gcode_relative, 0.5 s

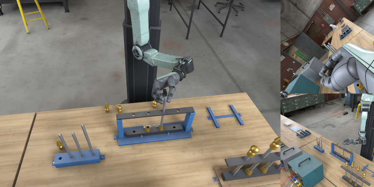R 558 183 257, 99 9 -11, 9 -100 -4, 8, tips 19 40 149, 31 66 150, 8 68 150, -14 52 67. Camera 1143 149 881, -69 -9 -72, -13 99 1

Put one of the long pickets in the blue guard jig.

G91 G1 X0.0 Y0.0 Z0.0 A0.0 B0.0 C0.0 S24.9
M100 (thumb) -1.3 -10.5 0.5
M100 (index) 0.7 13.9 0.3
M100 (middle) 0.1 10.0 0.2
M100 (ring) 0.5 -2.5 7.1
